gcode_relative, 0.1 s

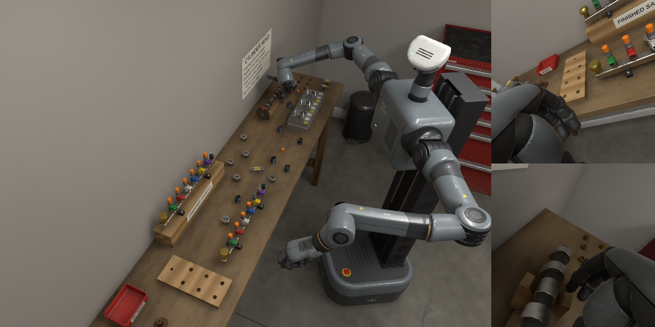R 394 -629 38, 6 -14 -99, -59 -81 8, 45, tips 17 16 123, 26 78 124, 6 78 124, -13 40 66. L 560 464 162, 0 0 -100, -100 7 0, 41, tips 17 -18 124, 26 -75 124, 6 -76 125, -13 -40 67. Base. Camera 770 1046 1194, -6 -71 -71, -100 9 0

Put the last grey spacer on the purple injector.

T1 G91 G1 X0.6 Y0.0 Z-0.1
